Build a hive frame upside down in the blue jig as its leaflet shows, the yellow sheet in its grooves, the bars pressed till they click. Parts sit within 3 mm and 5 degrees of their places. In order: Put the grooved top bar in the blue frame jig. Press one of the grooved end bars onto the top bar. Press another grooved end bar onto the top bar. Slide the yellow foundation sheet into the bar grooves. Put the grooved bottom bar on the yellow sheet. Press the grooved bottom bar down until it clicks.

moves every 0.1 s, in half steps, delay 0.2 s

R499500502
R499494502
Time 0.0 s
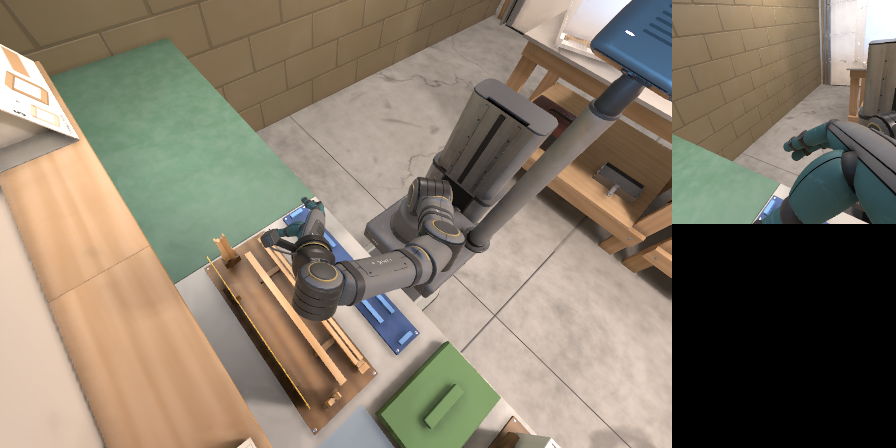C560 R485631327437561548562502578080t513490603i518589604m503590605e559640319

R499482502e500484500
R499466502e500466500
R499450502e497452501
R497442501e492448505
R497442501e493448503
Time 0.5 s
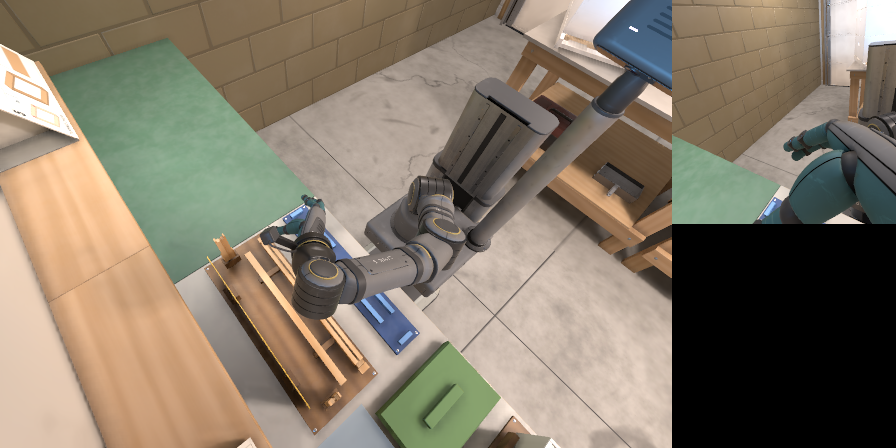C560 R485627327437561548562502578080t513490603i518589604m503590605e558634319

R499446502e497450501
R499450502e500452500
R499452502e500452500
R499454502e500452500
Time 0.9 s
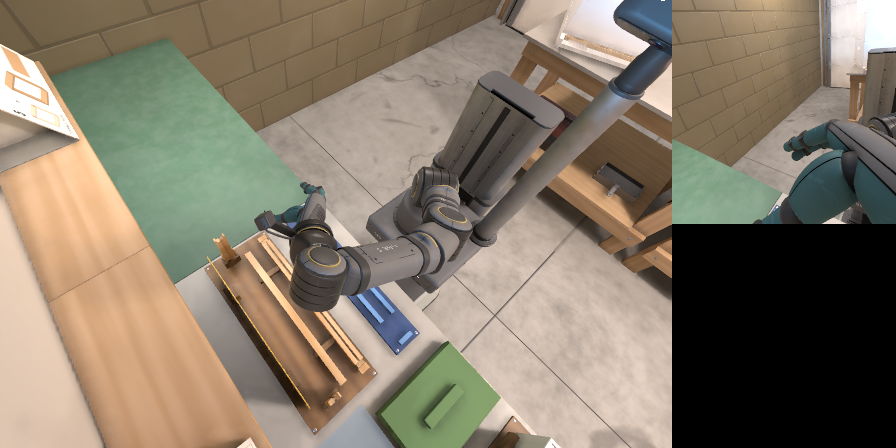C560 R485616327437561548562502578080t513490603i518589604m503590605e558625319

R499460502e504456498
R499472502e509462494
hold
hold
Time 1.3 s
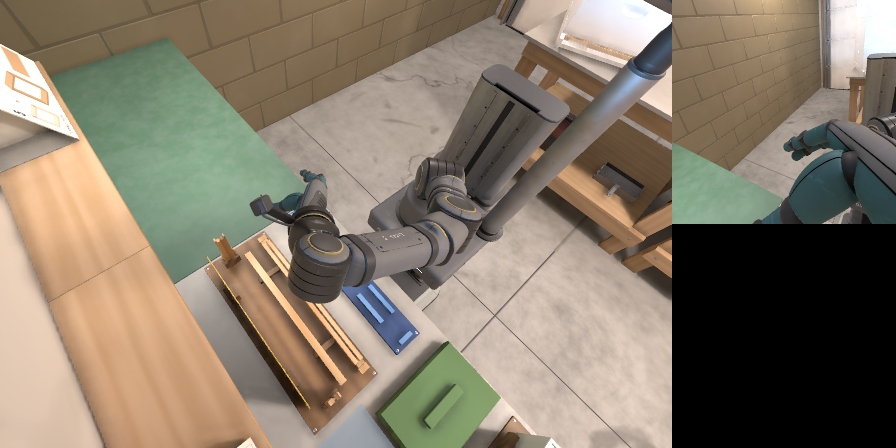C560 R485608327437561548562502578080t513490603i518589604m503590605e558617319

hold
hold
hold
hold
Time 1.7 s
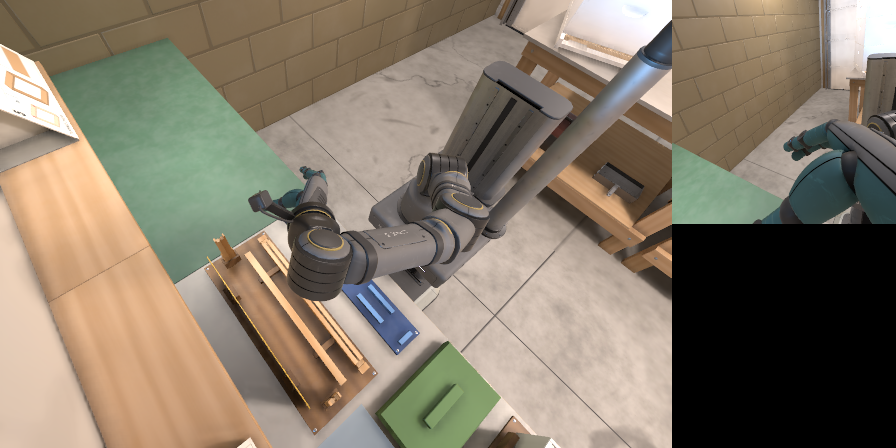C560 R485608327437561548562502578080t513490603i518589604m503590605e559616318

B491500500
B476500500
B462501499
B454501499
B455501499
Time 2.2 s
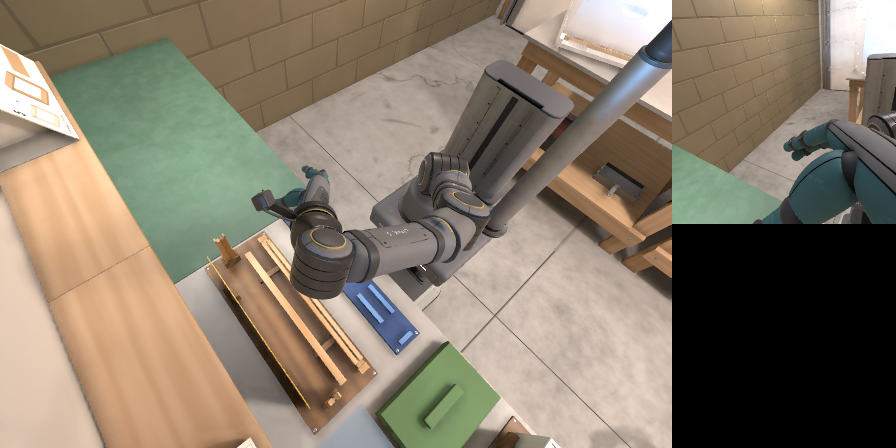C560 R489608331438561548562502578080t513490603i518589604m503590605e566616324

B465500499
B481500499
hold
hold
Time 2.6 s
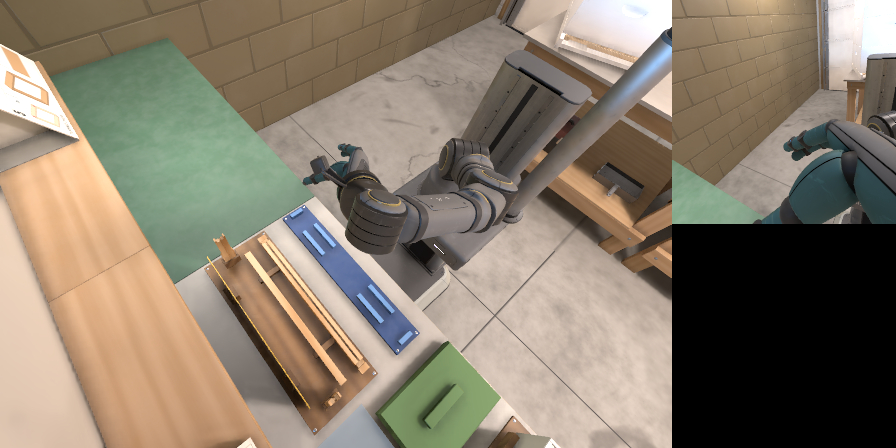C560 R503607343437561548563503578080t513490603i518589604m503590605e577616333

hold
hold
hold
hold
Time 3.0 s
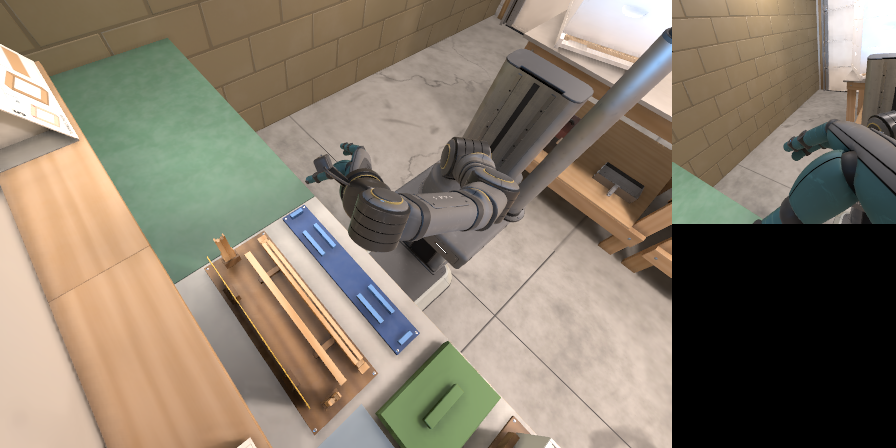C560 R503608342438561548563502578080t513490603i518589604m503590605e577616333

hold
hold
Ri501500500
Rm501500500
Ri502500500m502500500
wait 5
R498498503
R500494507498500499500
R500488514497498498500
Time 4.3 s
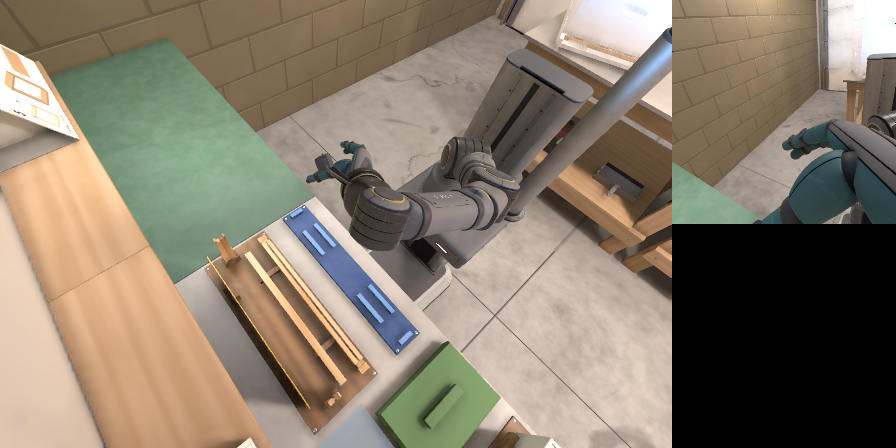C560 R503607342438561548563502578080t513490603i520589604m505590605e577616333

R501480524494496494500
R502474537493494493500e514468519
R502470549492494490500e519458526
R503468559491492487500e522452533
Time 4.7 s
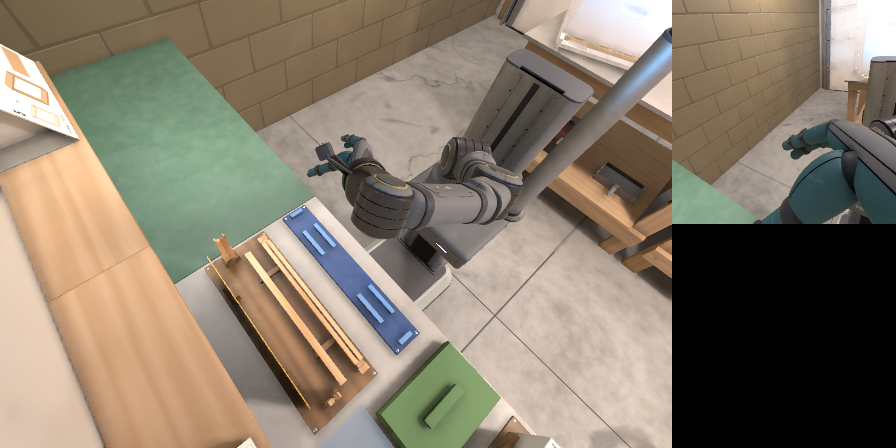C560 R503604346439565545561503579080t513490603i520589604m505590605e578613335

R501470569489488484500e520450539
R498476577487484480500e523446550
R497484586487482475500e522444559
R494494591488478471500e522442569
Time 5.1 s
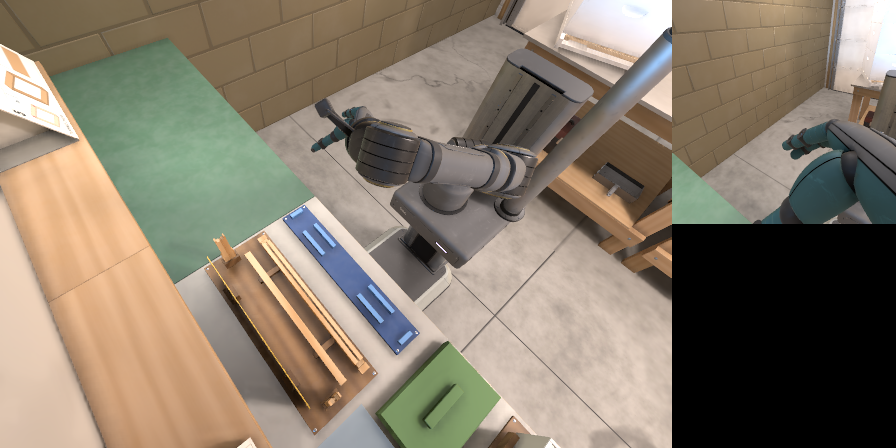C560 R504599358442573536555503583080t513490603i520589604m505590605e582603342

R490508593489472469500e519442578
R486524593489466465500e517446589
R481542590489460462500e510450599
R474558581491454459500e502456608
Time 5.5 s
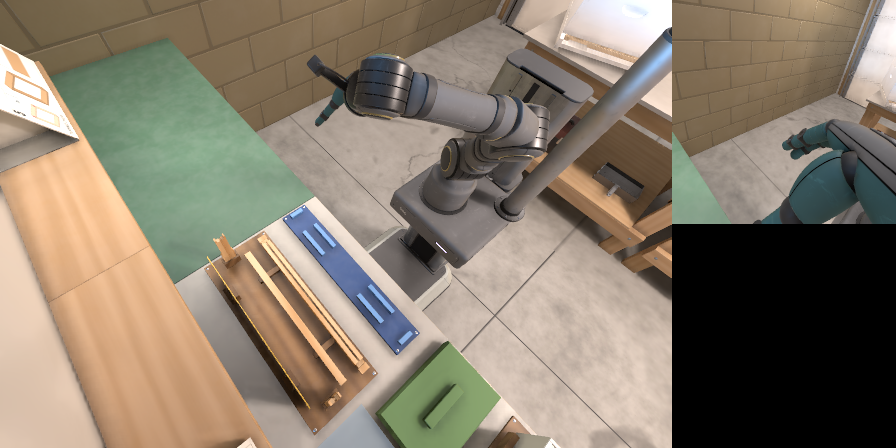C560 R503601374454586521540500591080t513490603i520589604m505590605e586592357

R470576569492446457500e495466615
R469592552492438457500e487476620
R469606534492430457500e480488625
R467616515493424460500e470502625
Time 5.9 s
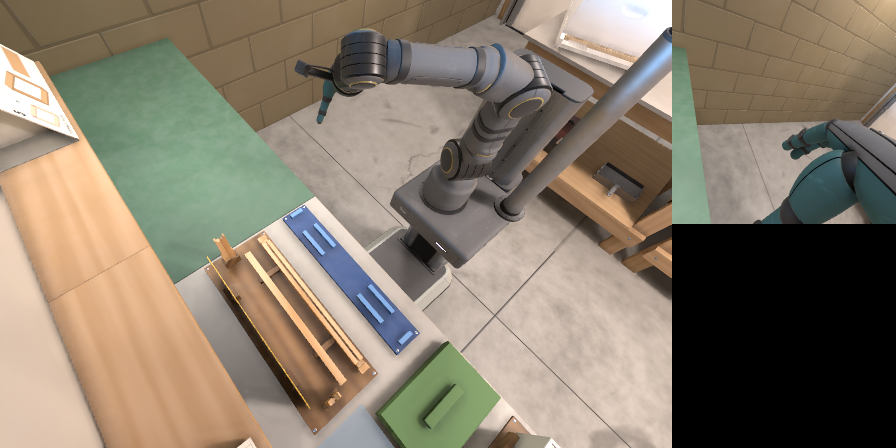C560 R499614387476597503508499600080t513490603i520589604m505590605e586586378

R469622492492416464500e461516625
R474626469492410469500e454528620
R484624447491406473500e447540613
R493620429490404479500e442552605
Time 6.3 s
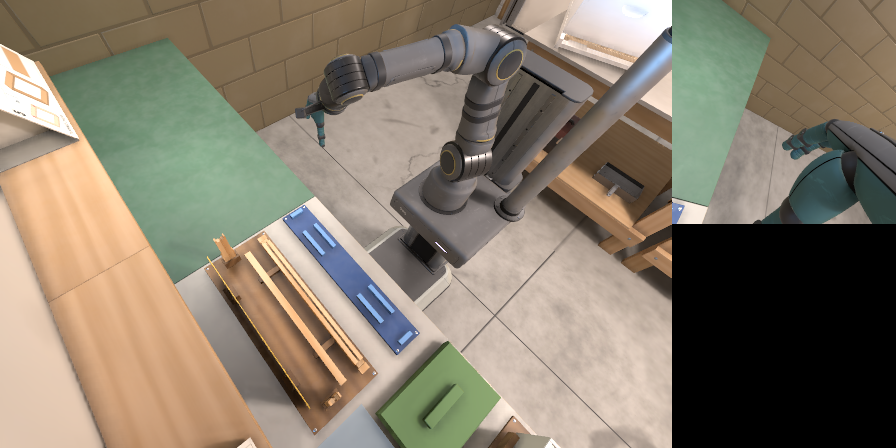C560 R495637387502600493457507590080t513490603i520589604m505590605e579588400

R503612414488404485500e440564597
R510600407484404492500e440572587
R515584403481408500500e443580578
R516570404479412508500e449584569
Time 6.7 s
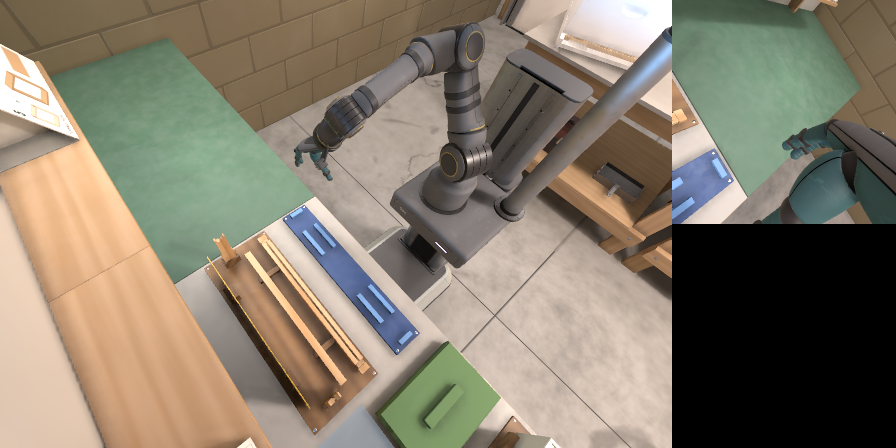C560 R495659372518598493414519547080t513490603i520589604m505590605e568598419

R517554406475420513500e454588561
R519540410475426517500e459590552
R520526416474434519500e468586543
R523516422474442522500e473584535
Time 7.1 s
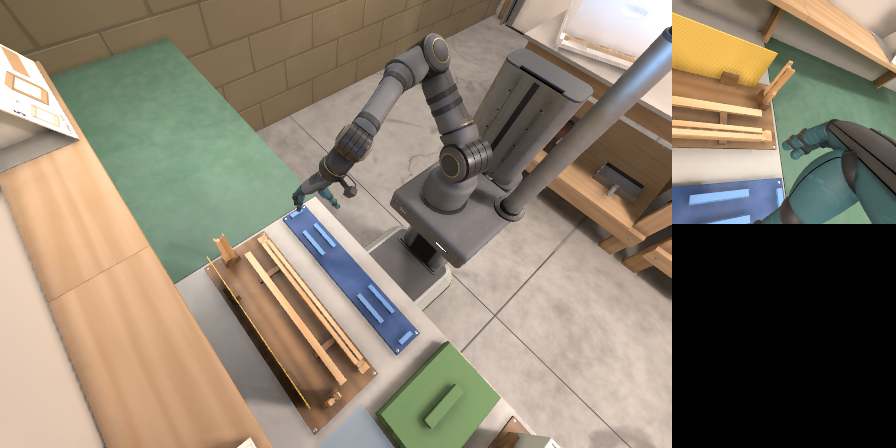C560 R499670354517598489402516493080t513490603i520589604m505590605e559614430

R524506430474450522500e479578529
R523498439476456523500e483572523
R523494446479462522500e488562516
R522490455481470519500e491554513
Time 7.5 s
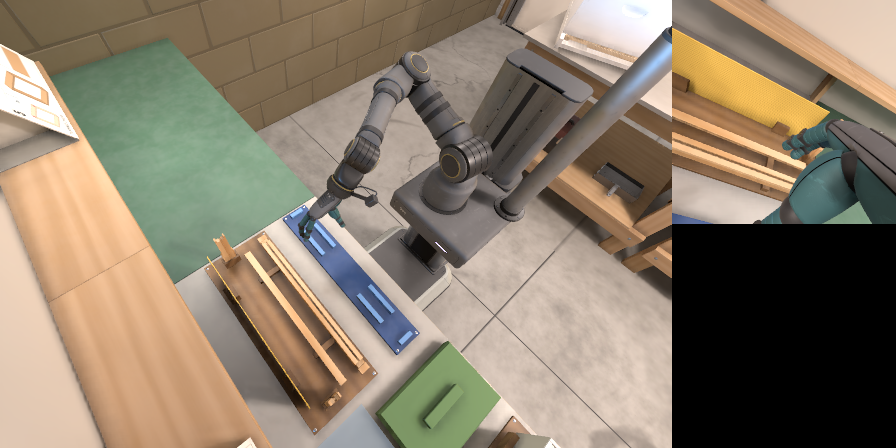C560 R503672340508597478409498458080t513490603i520589604m505590605e554629435

R519490462483476515500e493544507
R513490473488482511500e494534506
R509494482492488509500e496524502
R504496490
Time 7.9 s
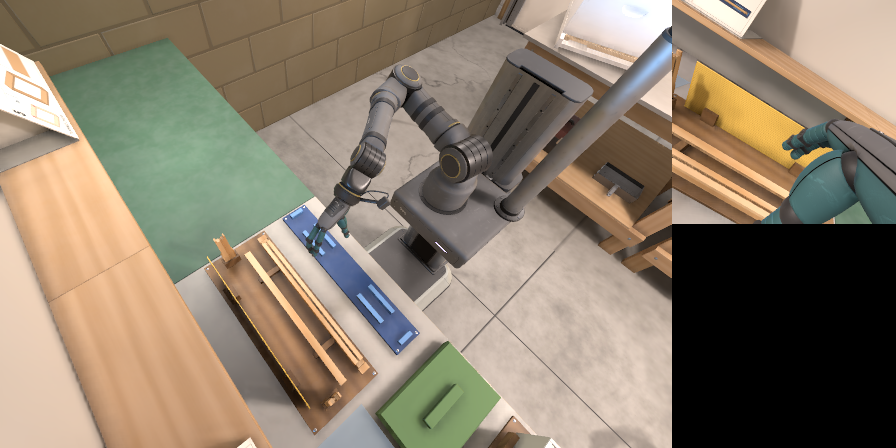C560 R507670332502595469419484444080t513490603i520589604m505590605e552637437

hold
hold
hold
R496508495t500505501i500492501m500494500
R492520490501498498500t500511501i500486501m500489500
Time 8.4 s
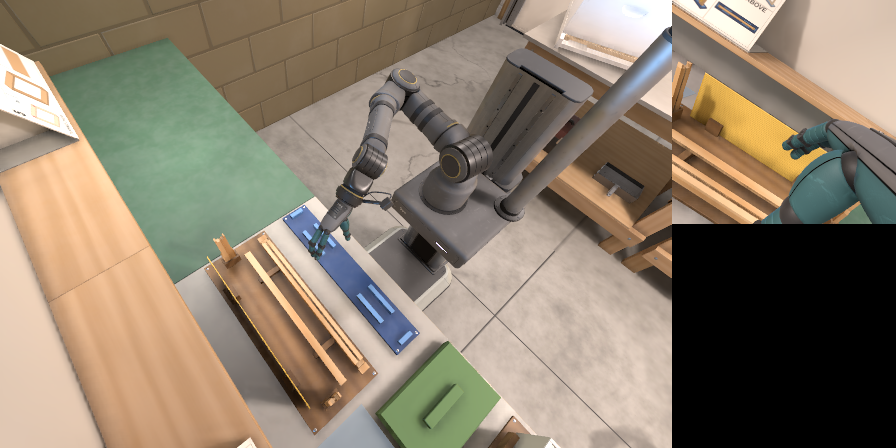C560 R507670331501594467421481442080t513490603i520589604m505590605e552639437

R483538482t500512501i500486501m500488500
R474556474499498497500t500513500i500489500m500488500
R466574464500498496500t500511500i500490500m500488500
R462586459500500496500t500510500i500496500m500490500e454536457
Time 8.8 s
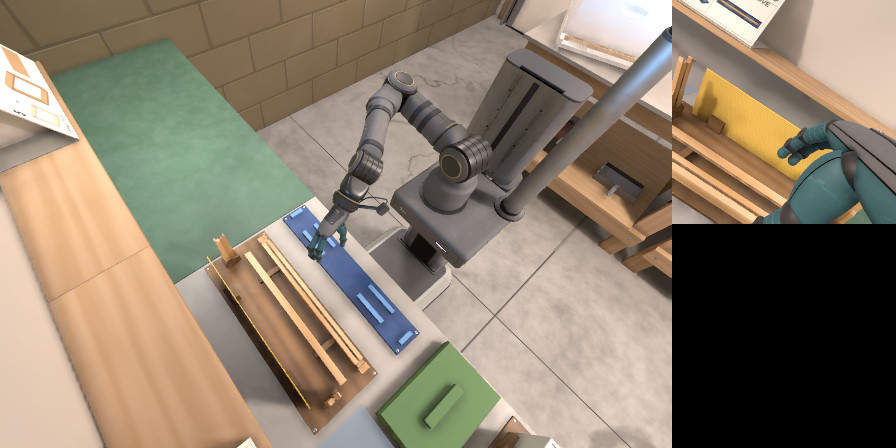C560 R505676328502595467421482441060t513502605i520574606m505577605e549640435

R459592457500500496500t500506500i500496500m500495500e456544458
R459592457500498496500t500504500i500498500e457548451
R464584460500498496500t501519497i499489499m500491498
R468572465t500504500i500498500m500497500
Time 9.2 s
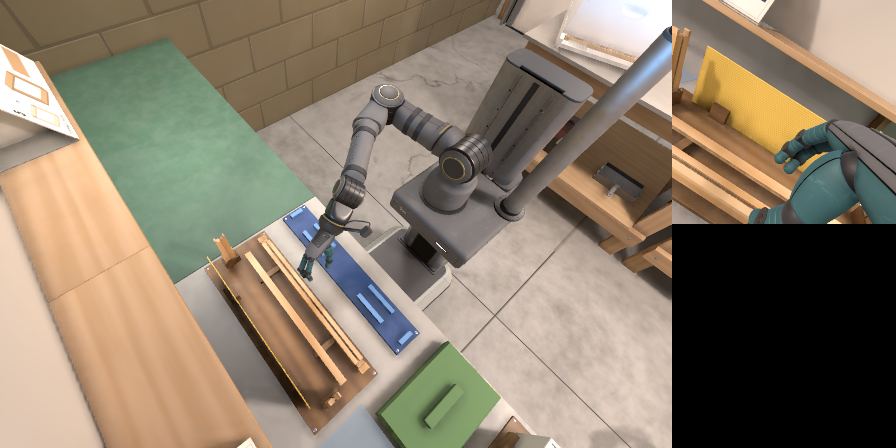C560 R497692321506594468421485441044t513511605i520568606m505568605e541647427

R477552476501500498500t500498500i500501500m500500501
R484534485m500503501
R493516493m500502500
R496506495500500500500
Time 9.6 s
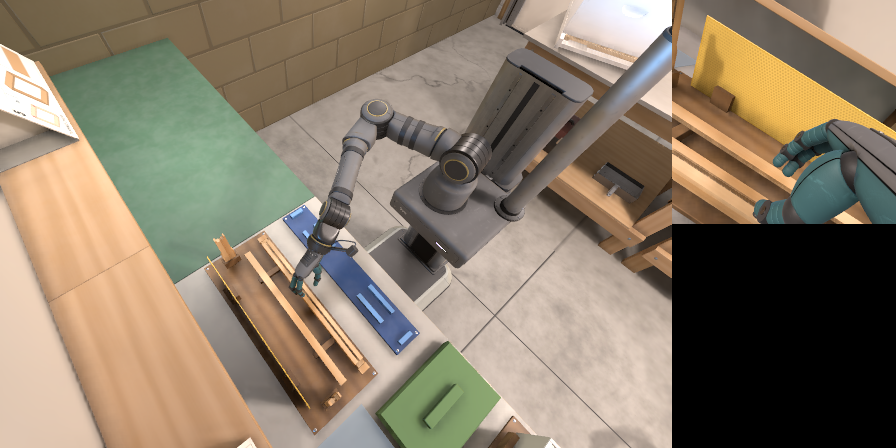C560 R493703316508595469421487440038t513515604i520566606m505566606e536652420

hold
R500500500t500499500
hold
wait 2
R498508499
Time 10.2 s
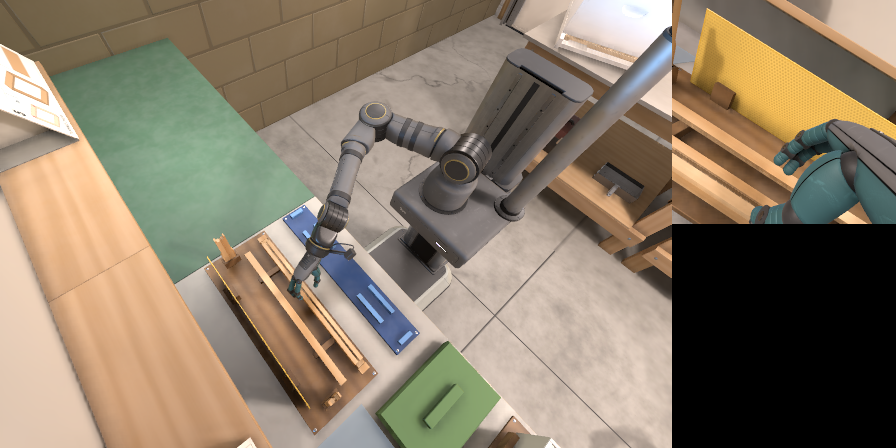C560 R492704315508595469421487440041t513512604i520566605m505566605e536653420

R499520497
R500540496
R502552494500502500500
R503548492
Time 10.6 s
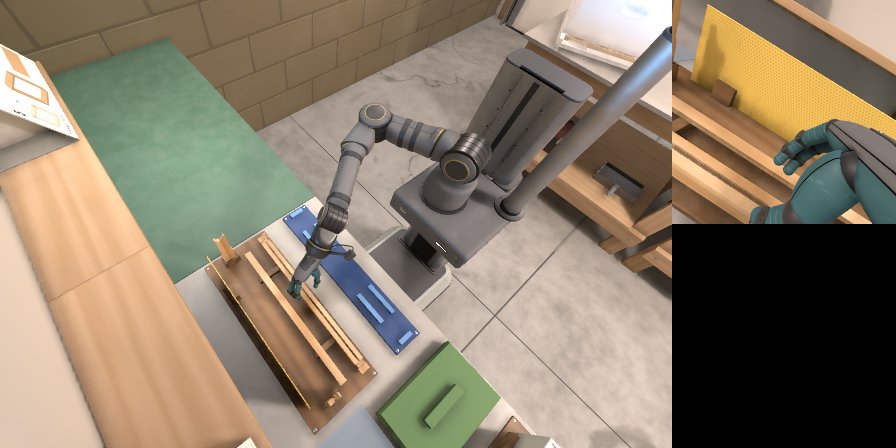C560 R492708315508595469421487440041t513512604i520566605m505566605e536654419

R502534494
R500518496
hold
hold
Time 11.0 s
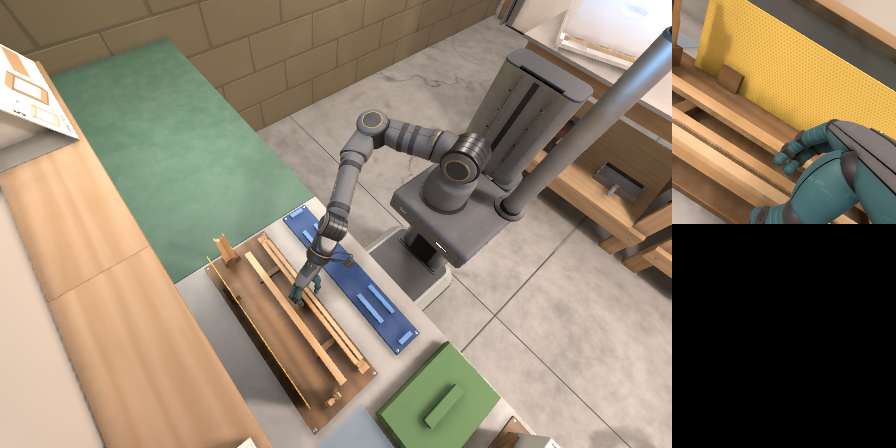C560 R493715314508595468421487440041t513512604i520566605m505566605e535659418

hold
Rt500505500i500495500m500495500
hold
Rt500505500i500495500m500495500
Rt500504500i500494500m500495500
Rt500504500i500494500m500495500
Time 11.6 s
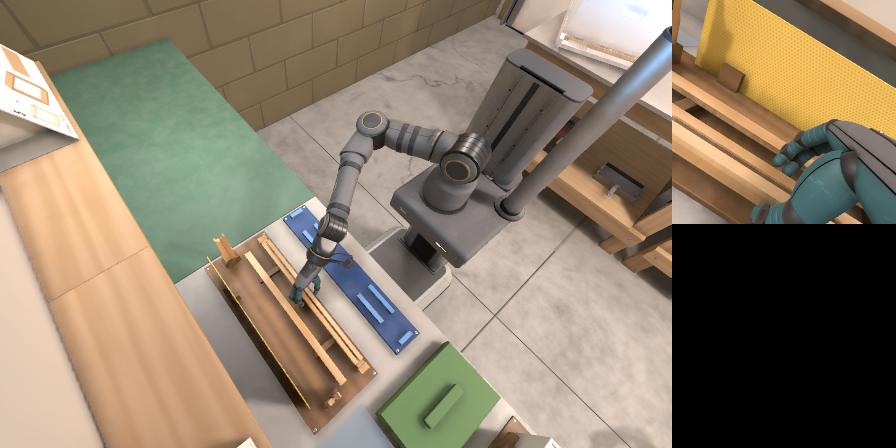C560 R493715314508595468421487441034t513516604i520562606m505562605e535659418

Rt500504500i500494500m500495500
Rt500504500i500494500m500495500
R500500500t500499500i500499500m500495500
Rt500504499i500497499m500499499
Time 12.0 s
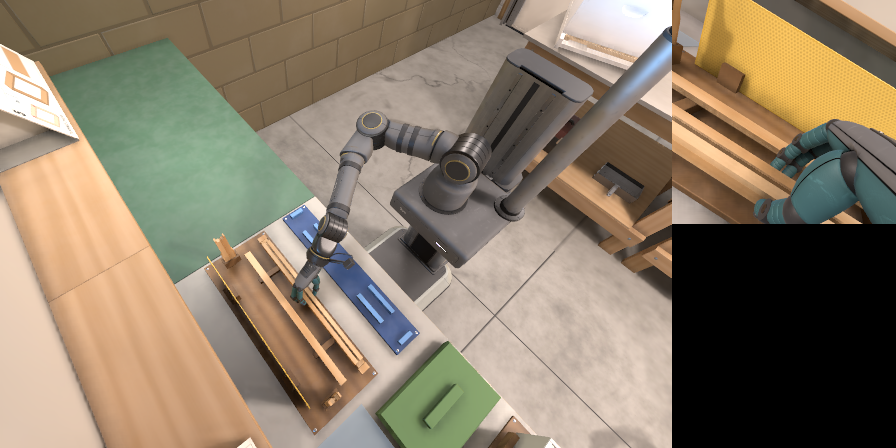C560 R493715314508595468421487441025t513519605i520556606m505557605e535659418

Rt501511497i499495498m500497498
Rt501518495i499492497m500495497
Rm500493498
Ri499491498
hold
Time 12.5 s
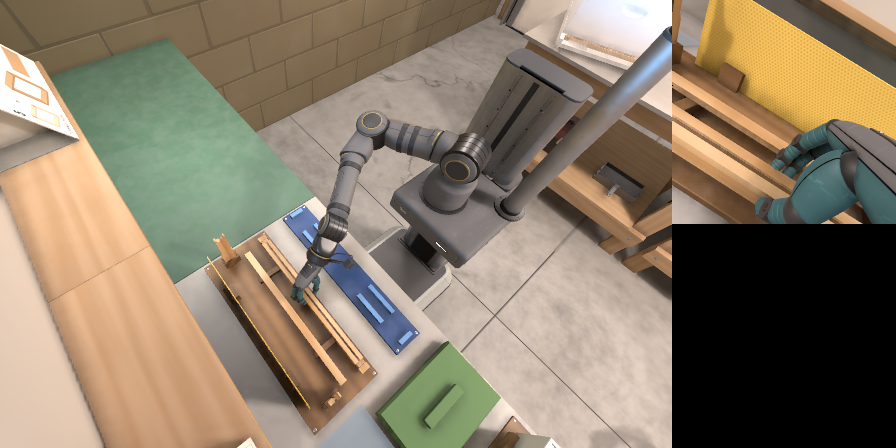C560 R493715314508595468421487441022t513520604i520555605m505556605e535659418

Rm499493497
hold
hold
R499494502
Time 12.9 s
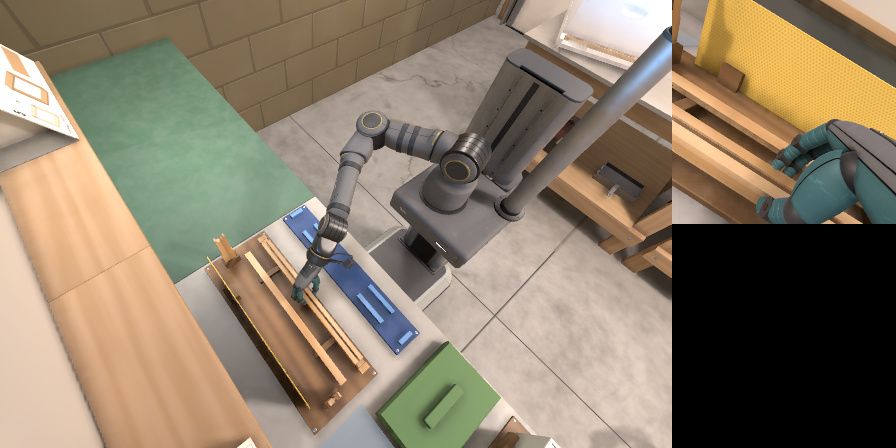C560 R493715314508595468421487441022t513521604i520555606m505555605e535659418

R499486502
R502474504e504492509
R508464505
R524464518
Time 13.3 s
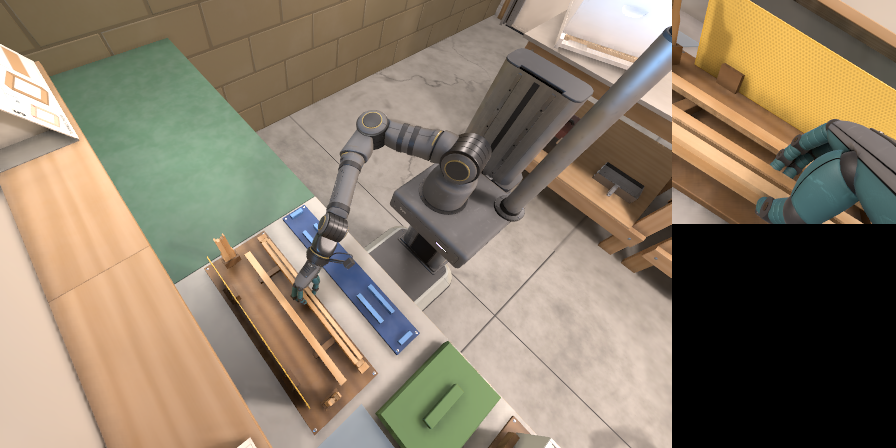C560 R493714314508595468421487441022t513520604i520555606m505555605e536658418

R541472533
R555484547
R562494551
R565498554
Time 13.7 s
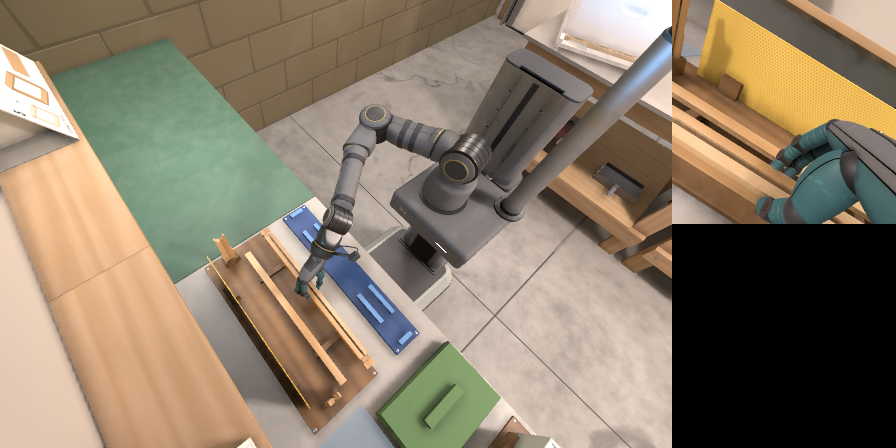C560 R498708318508595468421486441022t513520604i520555606m505555605e540655425

R565500554e553502558
R564500553
R560502548
R550506541
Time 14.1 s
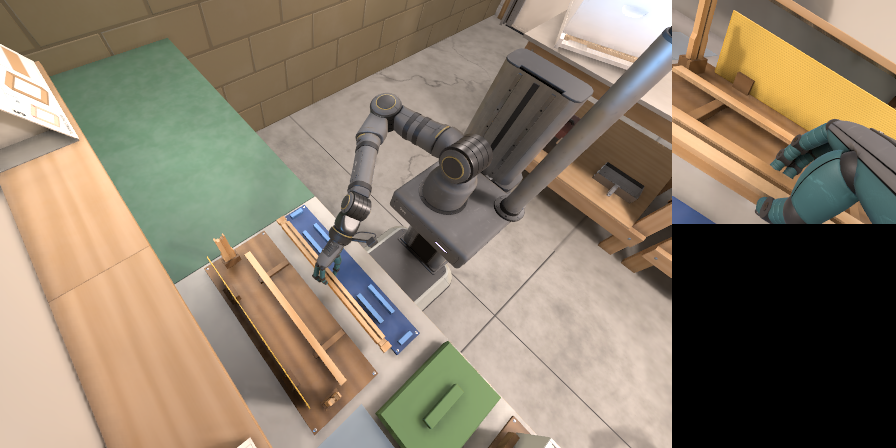C560 R510707328507595468421486441022t513520604i520555606m505555605e549655436

R537512531
R524514518
R512514508
R502510501
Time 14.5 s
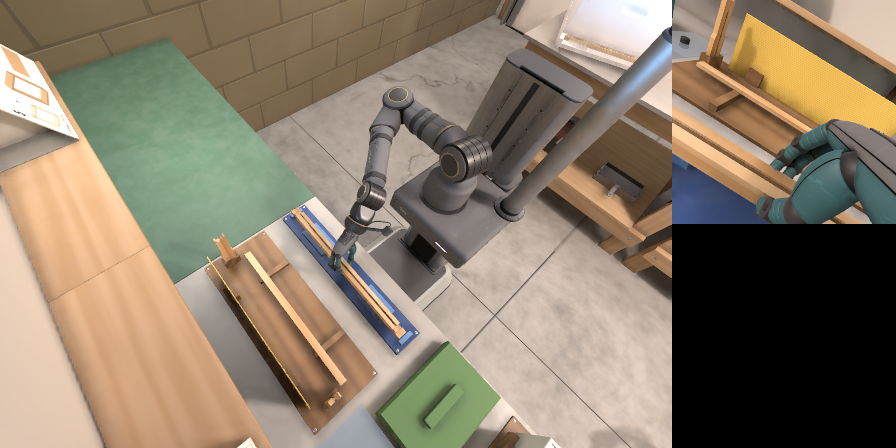C560 R519709335507594468421486441022t513520604i520555606m505555605e557655442

hold
hold
hold
R500504500
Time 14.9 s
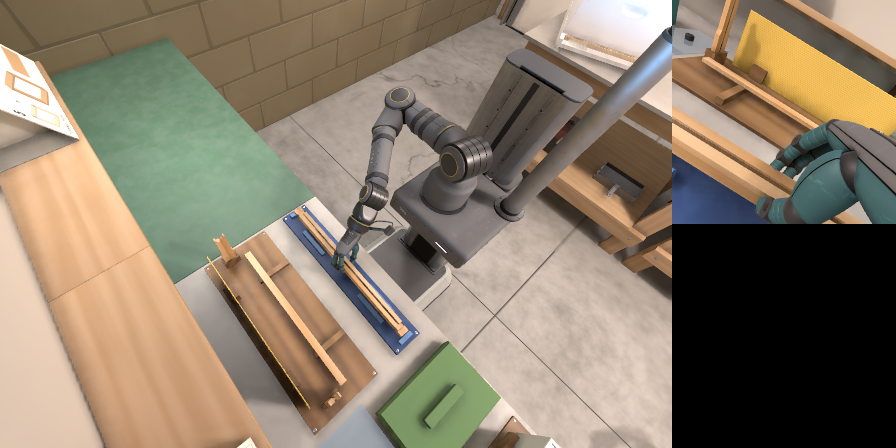C560 R519710336508595468421487441022t513520604i520555606m505555605e557656442

R500508500499500497500
R500516500
R498522499498500496500
R499526497
R499526497
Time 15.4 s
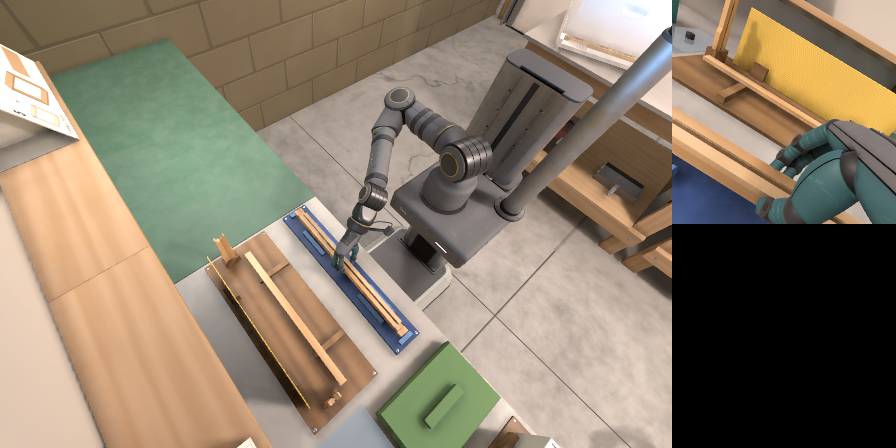C560 R520713336509594468421488441022t513520604i520555606m505555605e557657442

R500522500
R499514502
R498506499
R498502499
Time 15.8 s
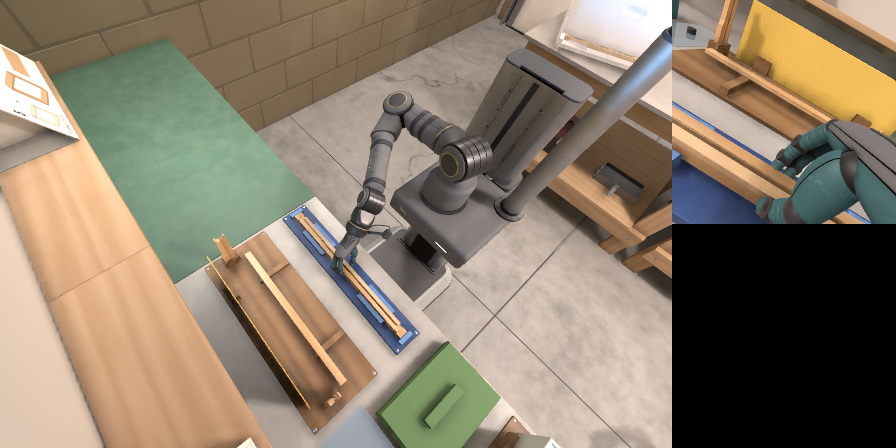C560 R520717336510594467420488441022t513520604i520555606m505555605e558660441

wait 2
Rt501508498i499495498m500497499
Rt500499500i500499500m500499500
Ri500501500m500501500
Rt500499500i500502500m500502500
Rt500498500i500502500m500502500
Rt500497500i500503500m500503500
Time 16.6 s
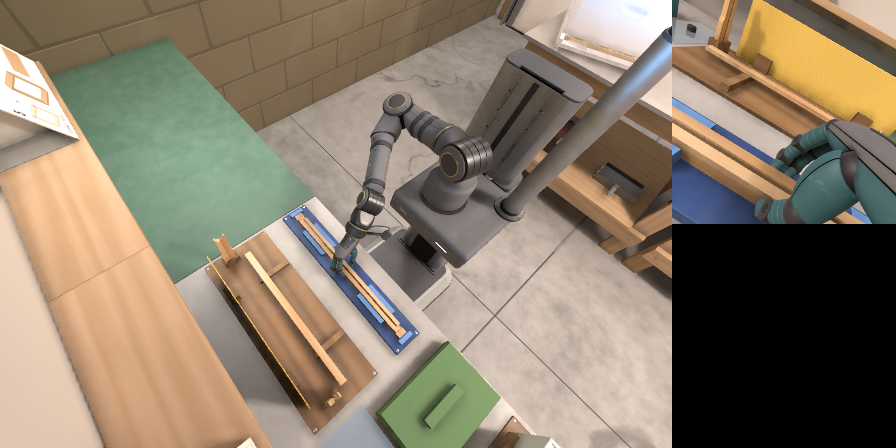C560 R520718336510594467420488441026t513518604i520557606m505558605e557660441

Rt500492500i500510500m500508500
Rt500494500m500508500
Rt500496500
Rt500499500
Rm500501500
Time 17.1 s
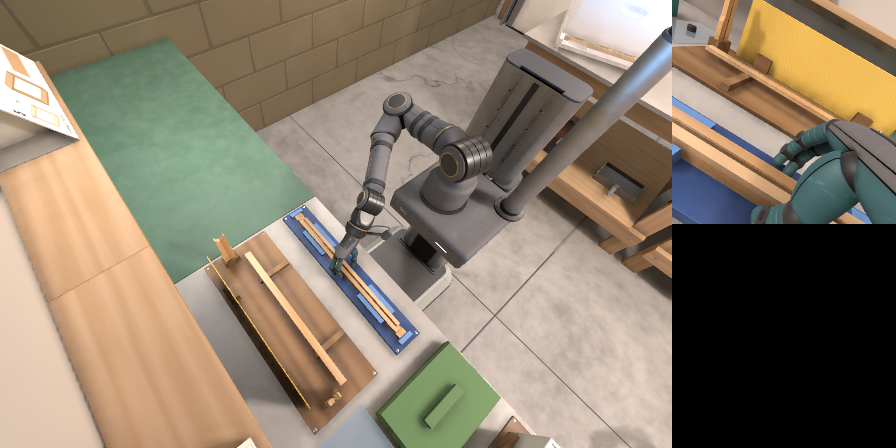C560 R520718336510594467420488441041t512512604i520566606m505565605e557660441

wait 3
R500488500t500505500i500495499m500495500
R498474499
R491450499500506500500t500505500i500495500
R481430500500514500500t500504500i500496500m500497500
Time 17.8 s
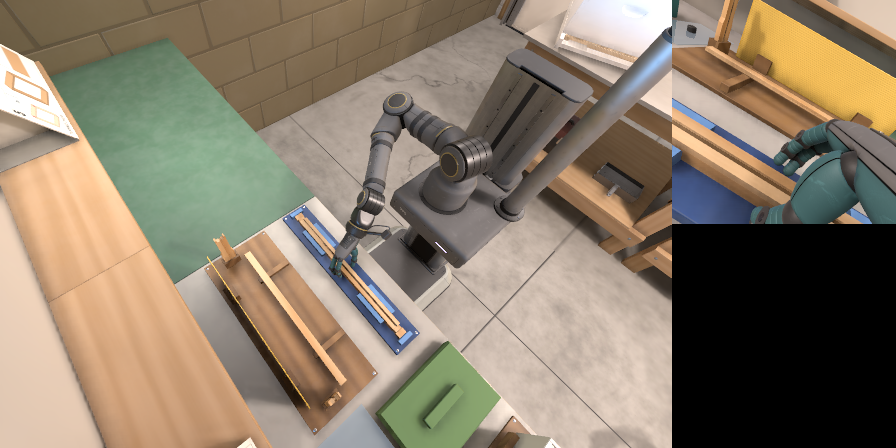C560 R520716336510594467420488441036t512514604i520564605m505563605e557659442

R456418503499532497500t501505499i500498500
R431418504498550496500t502520495i499491498m500490497
R412424503496564495500t500501500i500500501m500499500
R405428501496568495500t501515497i499492499m500492498
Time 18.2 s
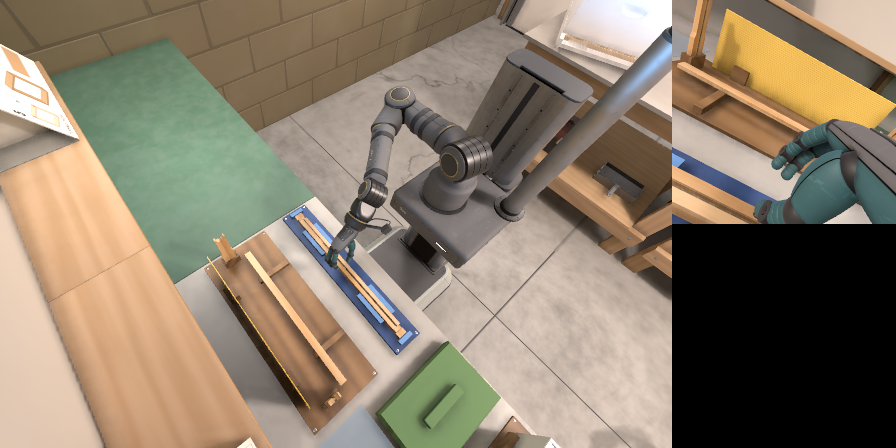C560 R512702336505594466411489456024t513522603i520559605m505559605e555655441

R402430501496570495500t499491503i501503501m500504502
R401432503496572495500t499493502
R401432503496572495500t499490502
R398436504496570495500e441470422
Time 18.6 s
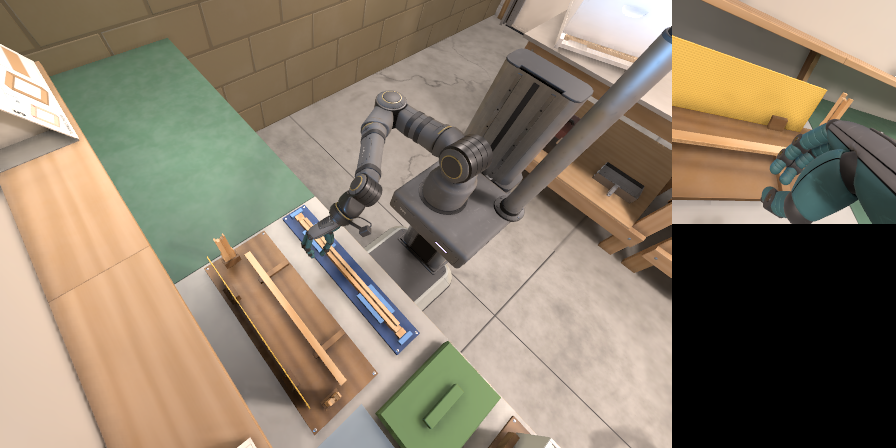C560 R494689337493593464400492499021t513524604i520557605m505557605e545653432

R395442504498566496500e446472421
R390452508498564496500
R386464511499558497500
R383478513499554497500
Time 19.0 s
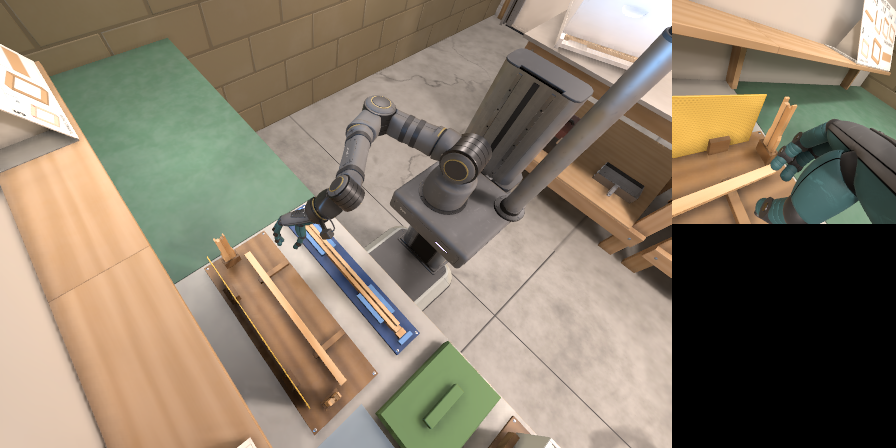C560 R475678338482593467409496541027t512519605i520559605m505559606e535647418

R382490515498546499500
R382500517498540499500e475496413
R389506517500532500500e481502414
R402510516500528500500e489502417
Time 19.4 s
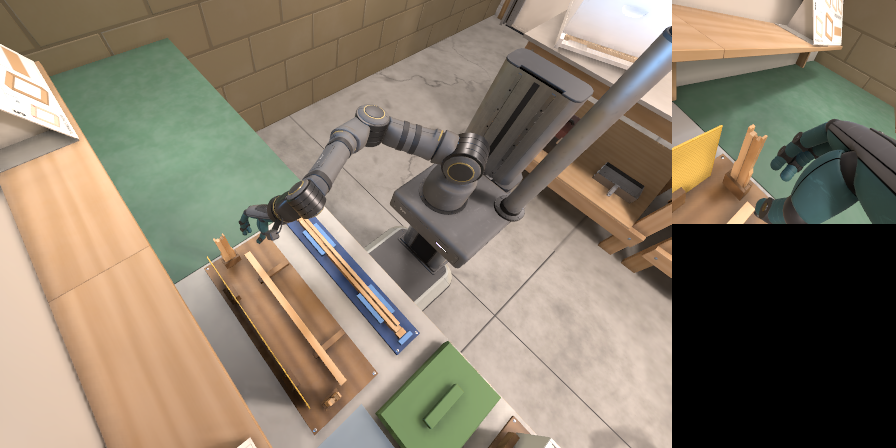C560 R453675341475593473425499567027t512519605i520559605m505559606e529644403

R428508513499520502500e493502434
R451506509501512503500
R475504505
R489502502502502501500
